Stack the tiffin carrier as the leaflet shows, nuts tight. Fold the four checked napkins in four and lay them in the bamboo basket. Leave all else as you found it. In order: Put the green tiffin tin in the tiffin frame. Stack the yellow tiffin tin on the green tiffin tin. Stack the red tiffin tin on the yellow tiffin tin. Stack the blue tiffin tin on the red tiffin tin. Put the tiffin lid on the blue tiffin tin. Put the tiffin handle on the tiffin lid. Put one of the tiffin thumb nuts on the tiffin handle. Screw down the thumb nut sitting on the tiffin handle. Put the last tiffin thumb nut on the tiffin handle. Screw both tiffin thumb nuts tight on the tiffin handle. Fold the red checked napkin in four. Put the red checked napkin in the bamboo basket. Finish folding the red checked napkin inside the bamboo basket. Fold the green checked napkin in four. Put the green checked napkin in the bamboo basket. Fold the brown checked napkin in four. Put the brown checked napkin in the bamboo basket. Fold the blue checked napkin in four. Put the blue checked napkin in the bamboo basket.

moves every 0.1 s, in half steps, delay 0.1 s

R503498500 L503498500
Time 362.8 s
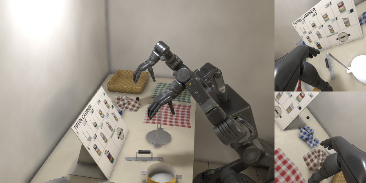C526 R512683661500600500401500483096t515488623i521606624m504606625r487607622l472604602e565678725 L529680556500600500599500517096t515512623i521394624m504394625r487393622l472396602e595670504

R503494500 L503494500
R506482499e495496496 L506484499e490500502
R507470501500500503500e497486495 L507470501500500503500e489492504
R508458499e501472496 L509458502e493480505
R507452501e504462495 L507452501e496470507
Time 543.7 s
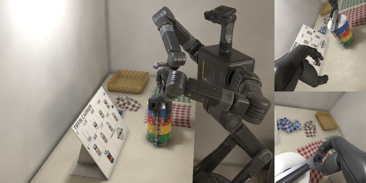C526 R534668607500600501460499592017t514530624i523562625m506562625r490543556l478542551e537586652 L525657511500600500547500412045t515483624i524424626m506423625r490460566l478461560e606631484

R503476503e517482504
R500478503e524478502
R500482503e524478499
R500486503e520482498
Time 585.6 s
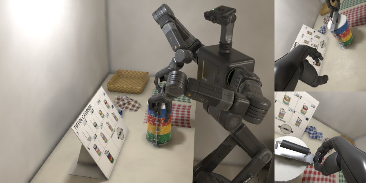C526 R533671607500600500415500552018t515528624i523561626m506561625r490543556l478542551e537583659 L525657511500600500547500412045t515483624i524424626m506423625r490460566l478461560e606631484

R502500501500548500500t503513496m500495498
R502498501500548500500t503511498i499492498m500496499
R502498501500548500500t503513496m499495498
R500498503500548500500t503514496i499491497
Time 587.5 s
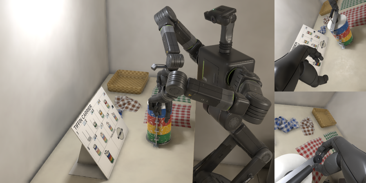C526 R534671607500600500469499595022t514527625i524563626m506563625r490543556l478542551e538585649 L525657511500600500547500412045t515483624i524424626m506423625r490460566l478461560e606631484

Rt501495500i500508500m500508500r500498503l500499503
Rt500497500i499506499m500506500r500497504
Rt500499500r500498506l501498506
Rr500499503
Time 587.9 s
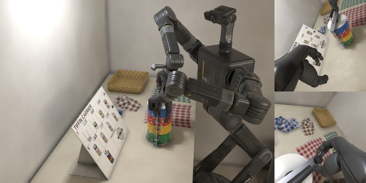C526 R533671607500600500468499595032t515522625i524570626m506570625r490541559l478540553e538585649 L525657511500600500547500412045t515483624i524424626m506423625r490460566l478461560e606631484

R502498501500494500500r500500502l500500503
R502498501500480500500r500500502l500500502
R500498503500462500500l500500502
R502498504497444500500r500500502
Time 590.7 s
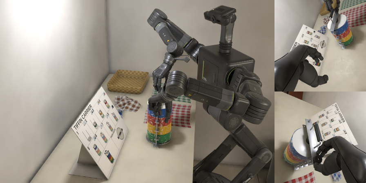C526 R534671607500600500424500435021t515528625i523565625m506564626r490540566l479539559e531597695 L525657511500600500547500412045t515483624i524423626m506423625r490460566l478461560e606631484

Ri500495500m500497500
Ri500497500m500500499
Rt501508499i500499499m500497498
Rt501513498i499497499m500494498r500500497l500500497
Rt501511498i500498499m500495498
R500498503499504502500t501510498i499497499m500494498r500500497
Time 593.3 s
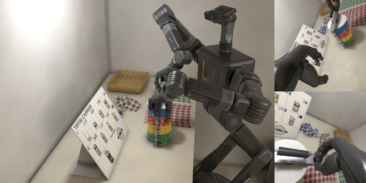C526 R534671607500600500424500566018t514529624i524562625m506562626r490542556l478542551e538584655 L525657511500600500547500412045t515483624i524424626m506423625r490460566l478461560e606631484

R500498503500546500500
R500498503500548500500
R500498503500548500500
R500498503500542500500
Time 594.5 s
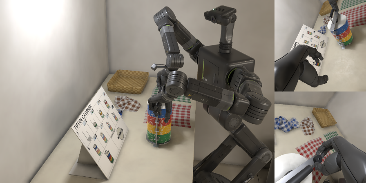C526 R534671607500600500468500595019t514529624i524563625m506562626r490543556l478542551e538586649 L525657511500600500547500412045t515483624i524424626m506423625r490460566l478461560e606631484

Rt501506499i499497499m500497499
Rt499500500i500499500m500499500
Rt500499500i500501500m500501500
Rt500499500i500502500m500502500
Rt501498500i500503500m500503500
Rt501498500i500503500m500503500
Rt501495500i500505500m500507500r500499504l501498502
Rt500497500m500505499r500499503l500499503
Ri500503500r500498507l501498506
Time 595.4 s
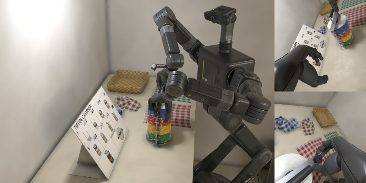C526 R533671607500600500468500595028t515524625i524568625m506569626r490542557l478541552e538586649 L525657511500600500547500412045t515483624i524424626m506423625r490460566l478461560e606631484

Rr500499504l500499504
Ri500501500m501500500e507496495
R502502501r500500502l500500502
R502502501500492500500r500500502
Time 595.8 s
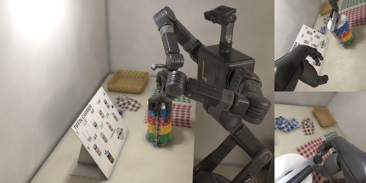C526 R533671607500600500468500595032t515523625i524570625m506570625r490541562l478540557e538585649 L525657511500600500547500412045t515483624i524423626m506423625r490460566l478461560e606631484

R502500504500474500500r500500502
R502498504500450500500r500500502l501500501
R502498504500428500500
R502498504500412500500r500500502e501490537
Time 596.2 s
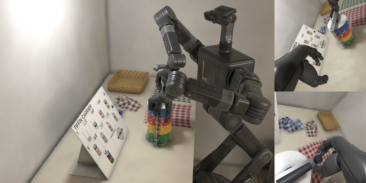C526 R533671607500600500448500585032t515523625i524570625m507570625r490541565l479540558e538584652 L525657510500600500547500412045t515483624i524424626m506423625r490460566l478461560e606631484

R502498501500406500500l500499501
R500498503499404502500
R502498501497406500500
R502498504498406499500e485510581
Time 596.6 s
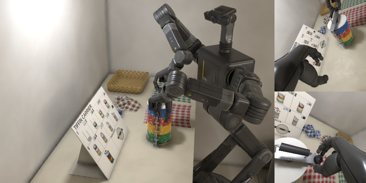C526 R533672607500600500407500538032t515523625i524570625m507570625r490541566l478539559e536584663 L525657511500600500547500412045t515483624i524424626m506423625r490460566l478461560e606631484

R500498503500406500500
R500498503500408500500
R503500503500406500500
R502498504500416500500e487544598
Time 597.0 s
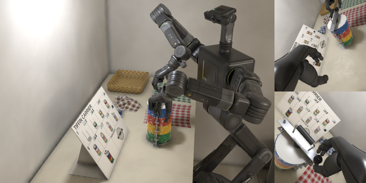C526 R534671607500600500403500475032t515523625i524570625m507570625r490541566l478539560e532590682 L525657511500600500547500412045t515483624i524424626m506423625r490460566l478461560e606631484

R500498503499434502500
R500498503499456502500
R502498501500478500500
hold
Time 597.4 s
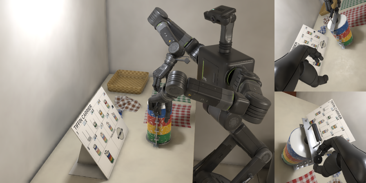C526 R534672607499600500421500439032t515523625i524570625m507570625r490541566l478539560e531595693 L525657511500600500547500412045t515483624i524424626m506423625r490460566l478461560e606631484

hold
hold
Rt500503500i500498500m500497500
Rt500506500i500496500m500495500
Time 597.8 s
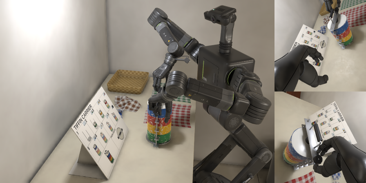C526 R534671607500600500422500438031t515524625i524570625m507570625r490541566l478539560e531595693 L525657511500600500547500412045t515483624i524424626m506423625r490460566l478461560e606631484

Ri500496500
Rt500505500i500496500m500495500
Rt500500499i500496500m500495500
Ri500496500m500495500
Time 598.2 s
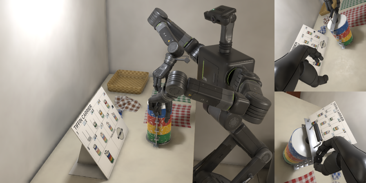C526 R534671607500600500422500438022t515528625i524565625m507564625r490541566l478539560e531595693 L525657511500600500547500412045t515483624i524424626m506423625r490460566l478461560e606631484

Rt500499500i500496500m499500500
Ri500495500
Ri500495500m500501500
Rt501504499i499499499m500497499
R502500504t501509498i499498499m500495499r500500497l501501498
Rt501508498
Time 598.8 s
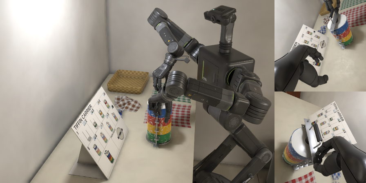C526 R533671607500600500422500438020t515527624i524562625m506562625r490541566l479539559e531595693 L525657511500600500547500412045t515483624i524423626m506423625r490460566l478461560e606631484

R502500504500502500500i499497499r500500497l501500497
R500498503500512500500t500508498i499496498m500496498r500500497l500500498
R500498503500526500500t500509498i499495498m500495498r500500497l500500498
R500500503500542500500r500500497l501501498
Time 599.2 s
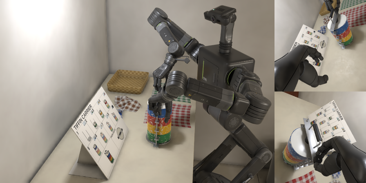C526 R533671607500600500417500444019t515528624i523562625m506562625r490540562l479539556e531594691 L525657511500600500547500412045t515483624i524424626m506423625r490460566l478461560e606631484

R502498504500554500500r500500497l501501498e511464436
R502498504500562500500t501509498l500501498
R500498503500564500500r500501497l500500498
R500498503499564502500
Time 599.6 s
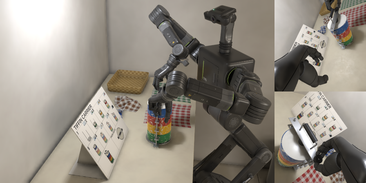C526 R533671607500600500402500480019t514528624i523562625m506562625r490541559l479540553e533588678 L525657510500600500547500412045t515483624i524424626m506423625r490460566l478461560e606631484

R502498504499564502500r500501498l500501498e517476429
R502500504500564500500
R502500501500564500500
R502498501500564500500r500501499l500501499
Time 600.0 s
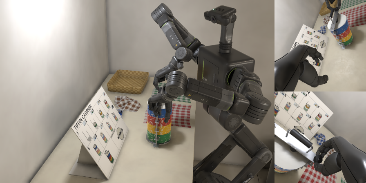C526 R533671607500600500403500523018t514528624i523561625m506562625r490541557l478541552e536584665 L525657511500600500547500412045t515483624i524424626m506423625r490460566l478461560e606631484

R502498504500562500500
R502498504500562500500e512496450
R502500501500562500500
R502498501500562500500
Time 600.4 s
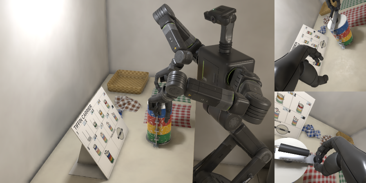C526 R533671607500600500421500561018t514528624i523562625m506562625r490542556l478542551e538584656 L525657511500600500547500412045t515483624i524424626m506423625r490460566l478461560e606631484

R500498503500564500500
R500498503500562500500t502510497m500494497r499501499
R502498501500562500500t502509498m500495498
R503498503500552500500i500496499e504504480
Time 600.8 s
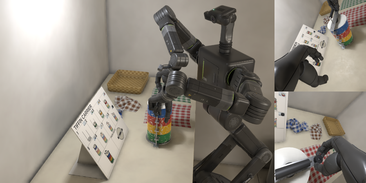C526 R533671607500600500454500589018t514528624i523561625m507562625r490543556l478542551e538585650 L525657511500600500547500412045t515483624i524424626m506423625r490460566l478461560e606631484

R502498501500538500500e511496483
R502498501500520500500t502509498m499494498
hold
hold
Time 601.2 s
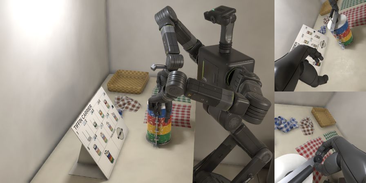C526 R534671607500600501470499595018t515529624i524562625m506563625r490543556l478542551e539585648 L525657511500600500547500412045t515483624i524424626m506423625r490460566l478461560e606631484

hold
Rt501504499i499498500m500497499
Rt500501500i500501500m501500500
Rt500499500m500501500
Rt500498500i500502500m500502500
Rt500498500i500502500m500502500
Rt500497500i500503500m500503500
Rt500496500i500506500m500506500r500498504l501498502
Rt501497500m500505500r500499504l500499503
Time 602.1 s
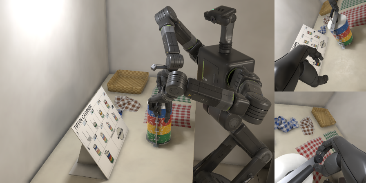C526 R534671606500600501470499595025t514525624i524566625m506566626r490543556l478542551e539585648 L525657511500600500547500412045t515483624i524424626m506423625r490460566l478461560e606631484

Rr500498507l501498506
Rl500499503
R502498504500492500500r500500504l501498504
R502498504500474500500r500500502l501499503
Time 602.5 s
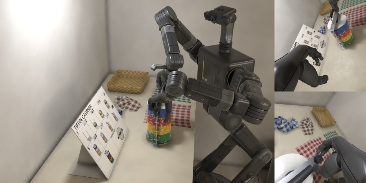C526 R534671607500600501470499595032t515523624i524570625m506571626r490541563l478540556e539585648 L525657511500600500547500412045t515483624i524424626m506423625r490460566l478461560e606631484

R502498504498450499500r500500502
R502498504498426499500r500500502l500500502
R500498503499412502500e502488538
R500498503499406502500r500499501
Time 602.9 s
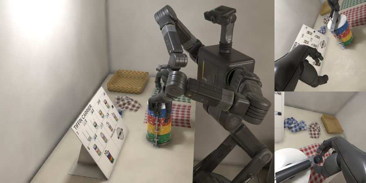C526 R534672607501600500436500577032t515523624i524570625m506571626r490541565l479539559e539583654 L525657511500600500547500412045t515483624i524424626m506423625r490460566l478461560e606631484

R502498501500406500500
R502498504500406500500
R502498504500404500500e484508580
R502498504500406500500
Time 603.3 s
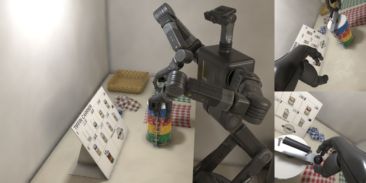C526 R533671607500600500403500524032t515523624i524570625m506571626r490540566l478539560e536584667 L525657511500600500547500412045t515483624i524424626m506423625r490460566l478461560e606631484

R502498501500406500500
R502500501500406500500e479542607
R500498503497416500500
R500498503499430502500
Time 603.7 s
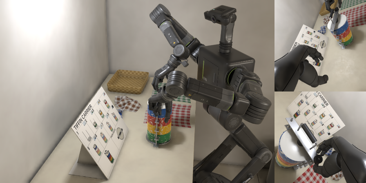C526 R534672607500600501408500461032t515523624i524570625m506571626r490540566l478539560e533591687 L525657511500600500547500412045t515483624i524424626m506423625r490460566l478461560e606632484

R500498503499454502500
R500498503500478500500
hold
hold
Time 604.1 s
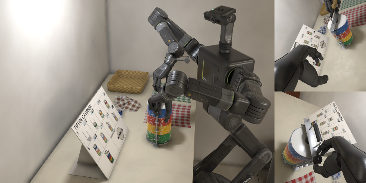C526 R533671607500600500422500438032t515523624i524570625m506571626r490540566l478539560e532595694 L525657511500600500547500412045t515483624i524424626m506423625r490460566l478461560e606632484

hold
Rt500502500i500497500m500496500
Rt500504500i500495500m500494500
Rt500504500
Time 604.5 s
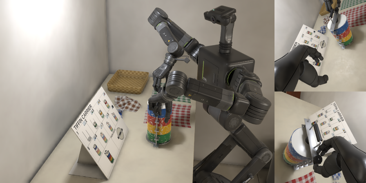C526 R533671607500600500422500438028t515525624i524568625m506568626r490540566l478539560e532595694 L525657511500600500547500412045t515483624i524424626m506423625r490460566l478461560e606632484

Rt500504500i499495500m500494499
Rt500504500i499495500m500494500
Ri500495500m500495500
Rt499500500i500499500m500499500
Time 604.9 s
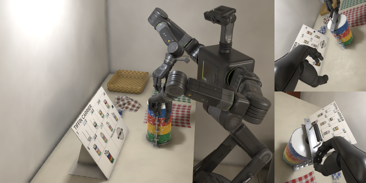C526 R533671607500600500422500438020t515527624i524563626m506562626r490540566l479539559e532595694 L525657511500600500547500412045t515483624i524424626m506423625r490460566l478461560e606632484

Rt500506499i500497499m500498499r500500499l501500499
Rt501511497i499495498m500496497r500500497l501500497
Rt502515496i499493498m500494497
R503500503500502500500r500500497
R502498501500512500500t501514496i499492497m500493497r500500497l501501497
R502498501500526500500e504478470
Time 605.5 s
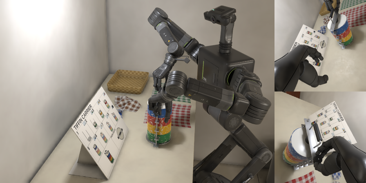C526 R533671607500600500420500440017t515529624i524562625m507562625r490540562l479539556e532595693 L525657511500600500547500412045t515483624i524424626m506423625r490460566l478461560e606632484

R502498501500542500500r500500497
R502498501500554500500t503514496i498493498r500501497l500500498
R502498501500562500500e514462426
R500498503500564500500r500501497l500500498
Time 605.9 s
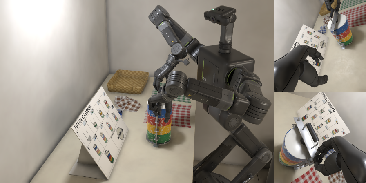C526 R533672607500600500405500470017t514529624i524562625m507562625r490540559l479540553e533589682 L525657511500600500547500412045t515483624i524423626m506423625r490460566l478461560e606631484

R502498501500564500500
R502498501500564500500
R502498501502562501500i499492498r500501499l500501499
R502498501500562500500
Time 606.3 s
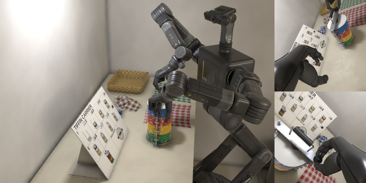C526 R534671607500600500401500513017t514529624i524562625m507562625r490541557l479540552e536584668 L525657511500600500547500412045t515483624i524424626m506423625r490460566l478461560e606631484

R502498501500562500500e514488442
R500498503500564500500t504514496r499501499l500501499
R502498501500564500500
R502500501500564500500
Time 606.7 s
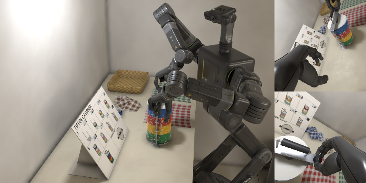C526 R534671607500600500415500552017t515529624i524562625m507562625r490542556l478541551e538583658 L525657511500600500547500412045t515483624i524424626m506423625r490460566l478461560e606631484

R502498501500564500500
R500498503500562500500
R499498502500562500500
R499498502500562500500
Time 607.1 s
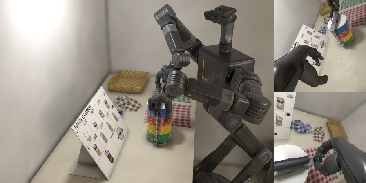C526 R534671607500600500444500583017t515529624i524562626m507561625r490542556l478542551e539584651 L525657511500600500547500412045t515483624i524424626m506423625r490460566l478461560e606631484

R499498502500552500500e504504480
R500498503498538499500
R499498502498522499500
hold
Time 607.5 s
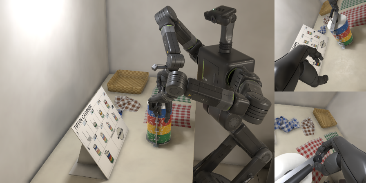C526 R534671607500600500470500595017t515529624i524562626m507562625r490542556l478542551e539585649 L525657511500600500547500412045t515483624i524424626m506423625r490460566l478461560e606631484

hold
R502498501499498502500
hold
hold
